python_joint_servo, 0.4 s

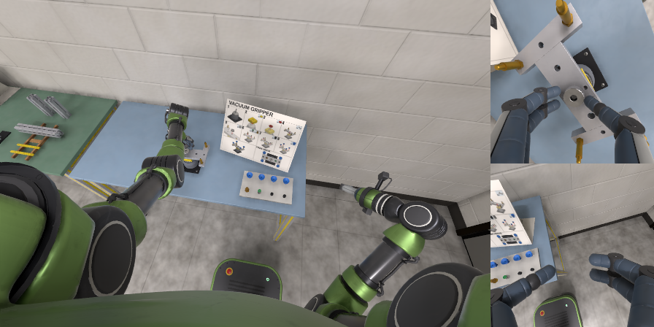R joints 35 -12 137 52 -102 75, 443 -329 332, 59 -13 -80, -20 -98 1, 44, tips 0 -31 129, 12 30 131, -12 30 131. L joints 17 39 43 -25 -100 -55, 628 421 136, 13 -9 -99, -79 60 -15, 34, tips 0 26 145, 12 -25 146, -12 -25 147. Torso joints 828. Base. Camera 101 13 969, 51 9 -85, 18 -98 0
right.servo_j([0.611, -0.213, 2.392, 0.907, -1.778, 1.308])
right.gripper.move(0.044)
right.move_thumb(0.000, -0.031, 0.129)
right.move_index(0.012, 0.030, 0.131)
right.move_middle(-0.012, 0.030, 0.131)
left.servo_j([0.300, 0.683, 0.752, -0.443, -1.749, -0.954])
left.gripper.move(0.034)
left.move_thumb(0.000, 0.026, 0.145)
left.move_index(0.012, -0.025, 0.146)
left.move_middle(-0.012, -0.025, 0.147)
torso.move(0.828)
base.move(0.000, 0.000, 0.000)

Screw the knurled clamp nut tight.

left.servo_j([0.358, 0.780, 0.573, 0.062, -1.900, 0.107])
left.gripper.move(0.035)
